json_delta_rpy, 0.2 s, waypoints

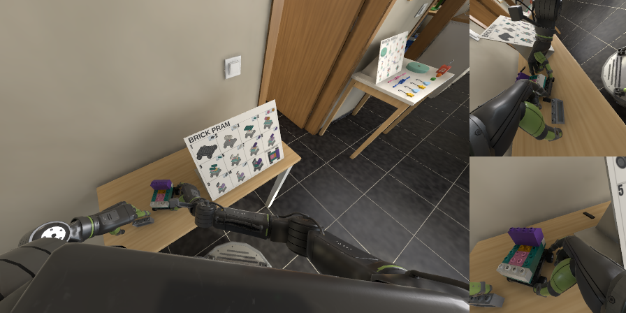R 314 283 793, -9 73 -68, 99 12 0, 51, tips 16 2 124, 16 93 125, 6 44 70, -10 41 62, -21 39 57. L 194 378 834, 12 10 -99, -72 69 -1, 53, tips 15 0 124, 15 -94 125, 7 -44 74, -10 -40 66, -22 -39 59. Base. Camera 92 11 1424, 59 6 -80, 11 -99 0

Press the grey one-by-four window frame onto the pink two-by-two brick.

{"right": {"position": {"x": 0.3, "y": -1.0, "z": -2.8}, "rotation": {"roll": -0.3, "pitch": 0.0, "yaw": -0.2}, "grip": 0.50, "thumb": {"thumb_x": -1.9, "thumb_y": 2.9, "thumb_z": 0.1}, "index": {"index_x": -0.9, "index_y": -1.5, "index_z": 0.1}, "middle": {"middle_x": 0.0, "middle_y": -0.2, "middle_z": 1.5}, "ring": {"ring_x": 0.0, "ring_y": 0.1, "ring_z": 1.7}, "little": {"little_x": 0.2, "little_y": 0.0, "little_z": 1.1}}, "left": {"position": {"x": 3.8, "y": -0.3, "z": -1.7}, "rotation": {"roll": 2.3, "pitch": -1.6, "yaw": -8.3}, "thumb": {"thumb_x": 0.0, "thumb_y": 0.2, "thumb_z": 0.0}, "index": {"index_x": 0.0, "index_y": -0.2, "index_z": 0.0}, "middle": {"middle_x": 0.0, "middle_y": -0.1, "middle_z": 0.4}, "ring": {"ring_x": 0.0, "ring_y": -0.1, "ring_z": -0.1}, "little": {"little_x": 0.5, "little_y": -0.3, "little_z": 0.1}}}
